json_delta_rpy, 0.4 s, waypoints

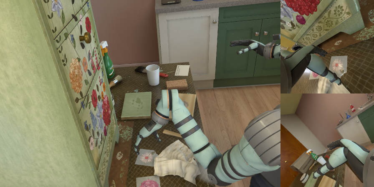R 512 -178 1033, 59 80 -8, 81 -59 -2, 81, tips 13 -10 103, 18 89 104, 3 90 105. L 481 333 819, 0 4 -100, -9 -100 -4, 81, tips 12 10 103, 17 -88 104, 3 -89 106. Camera -107 667 1517, 72 -41 -56, -56 -82 -12

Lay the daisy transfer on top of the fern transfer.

{"right": {"position": {"x": -0.4, "y": -0.1, "z": 0.3}}, "left": {"position": {"x": -1.0, "y": 7.1, "z": -53.0}, "rotation": {"roll": 0.6, "pitch": -0.1, "yaw": 0.0}, "thumb": {"thumb_x": 0.0, "thumb_y": 0.4, "thumb_z": 0.1}, "index": {"index_x": 0.8, "index_y": -0.7, "index_z": -0.2}, "middle": {"middle_x": -0.2, "middle_y": -0.2, "middle_z": 0.0}}}
